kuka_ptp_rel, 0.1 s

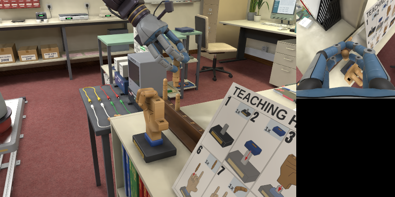R joints 13 13 120 106 -23 7, 847 -223 280, 50 -50 -70, -70 -71 0, 0, tips 18 -6 146, 18 7 146, -18 15 146, -18 -16 146. Torso joints 375. Camera 529 -791 460, 34 85 -41, 93 -37 -1

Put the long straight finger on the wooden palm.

PTP_REL {A1 1.18, A2 -1.29, A3 2.18, A4 -2.51, A5 1.03, A6 1.82}
GRIP(0.2)
